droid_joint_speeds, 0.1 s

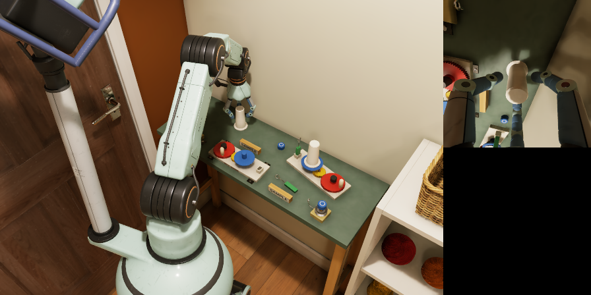R joints -6 42 80 -2 50 41, 568 59 75, 0 -1 -100, 82 -57 0, 55, tips 0 -36 146, 31 18 147, -30 18 147. Torso joints 266. Camera -491 -407 1100, 61 32 -73, 39 -92 -8

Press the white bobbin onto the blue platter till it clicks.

[0.00, 0.00, 0.00, 0.00, 0.00, 0.00, 0.67, 0.000, 0.061, 0.000, -0.061, -0.030, 0.001, 0.046, -0.027, 0.004, 0.000]
